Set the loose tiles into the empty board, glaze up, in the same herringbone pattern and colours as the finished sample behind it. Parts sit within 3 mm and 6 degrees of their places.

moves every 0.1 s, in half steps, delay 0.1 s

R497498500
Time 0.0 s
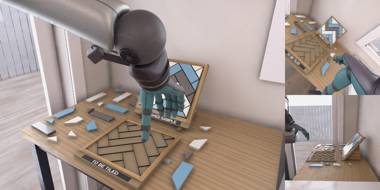C524 R506562358500600500541500591096t515488623i521606624m504606625r487607622l472604602e418476344

Rm500498500
Ri498500500m500481499r500489501l500498501
Ri496500500m500456485r500458494l502476507
Ri495500500m502445462r502437467l506446496
Rm502459456r503449447l507439468
Ri498500500m502482469r502476456l505461455
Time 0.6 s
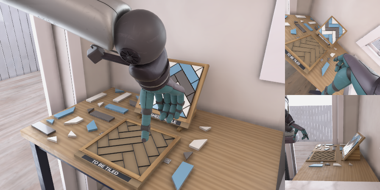C524 R506561359500600500541500591076t515488623i517605624m505553600r488551603l476563606e418476344

Rr501496479l501489465
Rm500499493l500501483
Rt500501500i500499500r500501495
R495502507t500511501i500489501r500501496l501500497
R492504519t500514501i500488501
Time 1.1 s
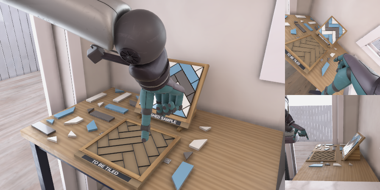C524 R506562359500600500541500591066t515491624i516601625m506544575r490540567l479539560e418476344

R483510542500502500500t500514499i499485495
R474516567500504500500t500511493i500486488
R463524596500508500500t500513485i500486483
R453530621500508500500t501511485i500496493
R447534636500510500500t500504491i501497494
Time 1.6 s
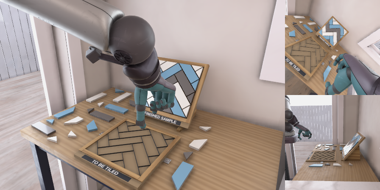C524 R502565370500600500544500590034t516512614i515579611m506543575r490540566l479539560e416474347

R442536646500510500500t500502497i501498498
R442538650500510500500t499501498i501498497
R442538650501510498500t500502498i500500499
R443538651501510498500
R442540650501510498500
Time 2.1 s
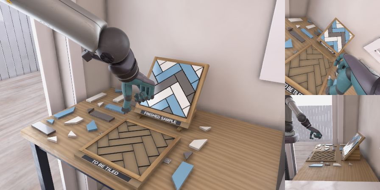C524 R492572400500600500550500587029t516516607i516577608m506543575r490540566l479539560e411471356

R442540650498510499500
R441540652500510500500
R442538653500510500500
R443538651501510498500
R443538651501510498500
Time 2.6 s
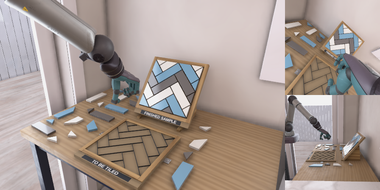C524 R481581431499600500556501583028t516517607i516577608m506543575r490540566l479539560e410473368

R443538651501510498500
R451536654501510498500
R463536655501510498500
R479536657501508498500
R496534660501508498500
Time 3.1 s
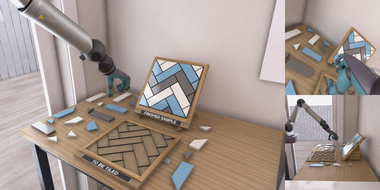C524 R472589465500600500562500579028t516517607i516577608m506543575r490540566l479539560e406482397

R520532657
R544530652
R562536643e520634606
R573550631
R567570609
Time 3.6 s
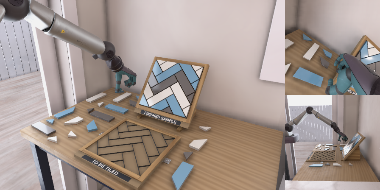C524 R479596493500600500564500577028t516517607i516577608m506543575r490540566l479539560e405499416

R554590583
R537592551
R521578525
R511552508
R506528499
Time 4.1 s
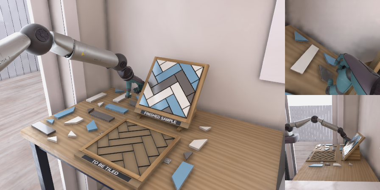C524 R488612508500600500563500577028t516517607i516577608m506543575r490540566l479539560e413526427

hold
hold
hold
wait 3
R498496496
hold
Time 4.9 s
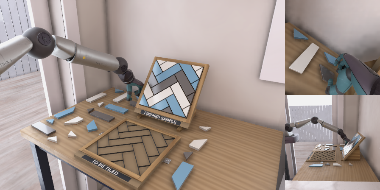C524 R488615508500600500564500577028t516517607i516577608m506543575r490540566l479539560e415528427

hold
hold
R500500497
R500510497
R500524497
R500536497
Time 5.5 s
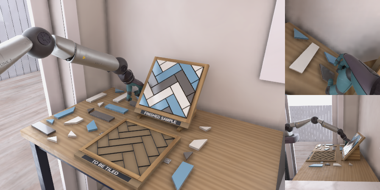C524 R488615507500600500564500577028t516517607i516577608m506543575r490540566l479539560e414528427

R500542500
R500538500
R498528499
R498518496
hold
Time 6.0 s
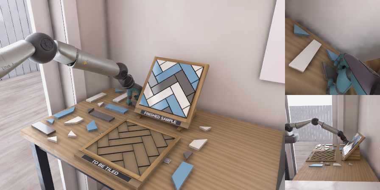C524 R488621508501600501564499577028t515517606i516577608m506543575r490540566l479539560e416533427

R500518497t501499501
Rt501498501
hold
hold
R497528493499502502500t502498501
R495534489
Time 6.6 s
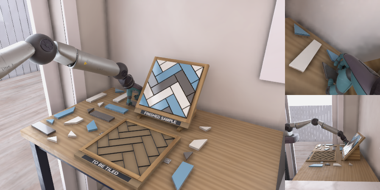C524 R488621508500600500563500577028t515517607i516577608m506543575r490540566l479539560e416534428

R495536489
hold
R496536492
Rt503496501
hold
Rt503495502
Rt502503501i500495500
Rt501504501
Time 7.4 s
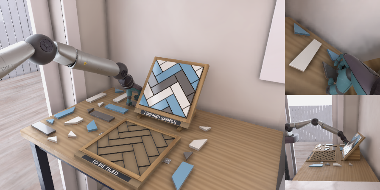C524 R488621507500600499564500577027t515519606i516577608m506543575r490540566l479539560e416534428

Ri501495500
Rt502503501i501495500
Ri500495500
Rt502501501i500495500
Rt501499501i500499499
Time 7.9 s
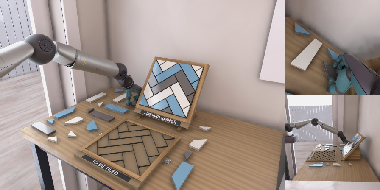C524 R487621507500600499564501577020t515521605i517570608m506543575r490540566l479539560e415534428

Rt502500502i501497499m500500498r500500498l500500499
R499526494m500500497r500500497l500500497
R501518496t502502501i501496499m500500497r500500497
R497504493m500500497r500500497l501500497
R492484487m501500497r500500497
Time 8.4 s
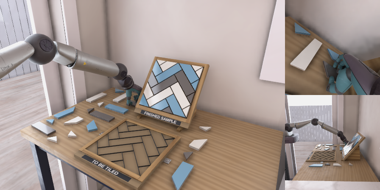C524 R487622507500600499564501577016t516524604i518569607m506543572r490540563l479539557e415533428

R480468473502502501500i500496499m501500497l500501498
R461460455503506500500t500501501i500495499m500500497r500501498
R442460434503510500500t500503500i500496499l500501499
R425476409500514500500t500504500i500496500m500501498r500501498l500501498
R421488384500520500500t501503501i500498502m500500507r500500506l500499505
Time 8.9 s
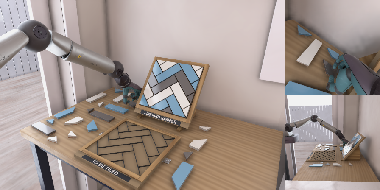C524 R481616500500600500567500574011t517527605i518563606m506544567r490541560l479540555e409516425

R431496369500526500500t501504501i500497502
R455498399499522502500i500496501
Rt500504500i501495500
Rt500504500i501495500
Rt500504500i501495500
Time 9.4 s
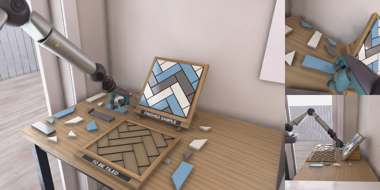C524 R471615482499600501576500565003t518532606i519558608m506543574r490541566l478539560e402503420

Rt500503500i500495500
R501500496t500503500i500495500
R500496497t500497500i499506500
R500486500t499485501i498520499
R500470500t498482501i497525499
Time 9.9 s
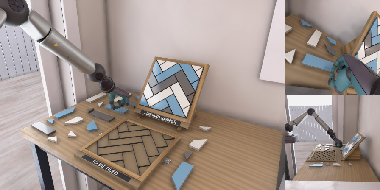C524 R470615481499600500576501565000t518536606i519553608m506544574r490541566l478539560e402503421

R504444505t498486501
R510420514500496500500t498492500
R527406544501492498500t500496499
R545410574500486500500t500498499
R564452600500484500500
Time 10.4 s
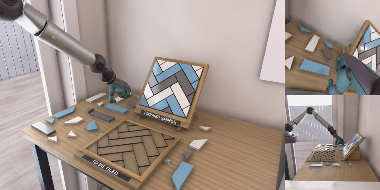C524 R472604484499600500575500566029t515516607i516578607m506544574r490541566l478539560e399499419

R571502610498482499500
R558558594501484498500
R542592565501488498500
R522596535
R510578517
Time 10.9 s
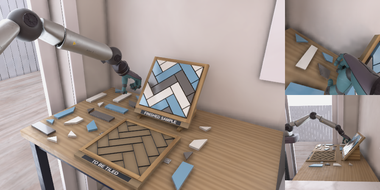C524 R484605503500600499567501574029t516516607i516578607m506544574r490541566l478539560e409517425

R504548505
hold
hold
hold
hold
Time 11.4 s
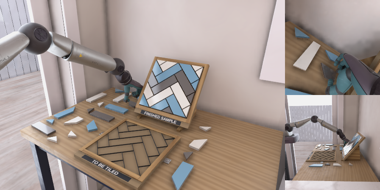C524 R486616505500600500566500575029t516516607i516578607m506544574r490541566l478539560e412525427

R501510498
R501518498500498500500
R500528500
R498530499
R500528497
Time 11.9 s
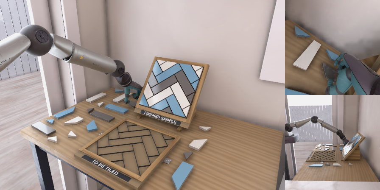C524 R486618506500600500566500575029t516516607i516578607m506544574r490541566l478539560e413527427

R500520497
R501510498
hold
hold
R500500497
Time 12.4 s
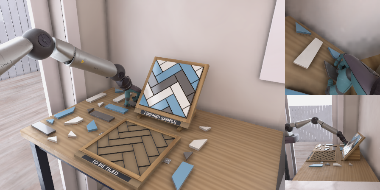C524 R486622506500600500566500575029t516516607i516578607m506544574r490541566l478539560e414530428

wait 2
Rt501505499i501495500
hold
Rt501505500
Rt500503500i500495500
Ri500495500
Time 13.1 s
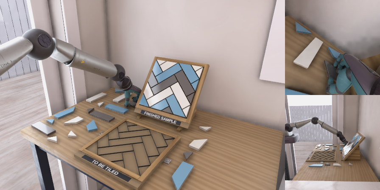C524 R486622506500600500566500575023t517521606i517573607m506544574r490541566l478539560e414530428

Rt500498500i499500500
Rt500500499i500499499m500500499r500500499l501500499
Rt500504499i500497498m500500497r500500497l501500497
Rt500505499i501495498
Rm500500497r500500497l501500497
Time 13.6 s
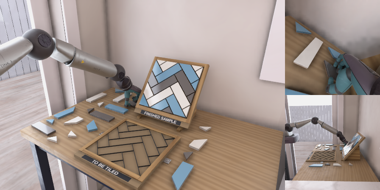C524 R486623506500600500566500575021t516521606i517571607m506544573r490541564l479539558e414530428

R500494497t501506499i501494499m500500497r500500497l501500497
R500486497m500500497
R498472496i501493499m500500497r500500497l500500498
R496454495m500500497r500500497l500500498
R486444482500504500500t500506498m500500497l500500498
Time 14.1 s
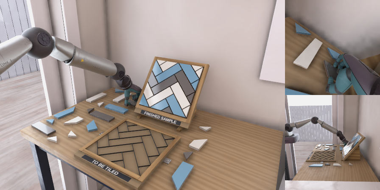C524 R486620506500600500566500575020t517522607i517571608m506544568r491540560l479539554e414529427

R469442461500508500500m500500497r499501497l500501498
R449452434500514500500e442406488
R433466408500520500500m500501498l500501499e428396483
R427482382500526500500e426400476
R434492359502532501500m500501498r500501499l500501499e431406470
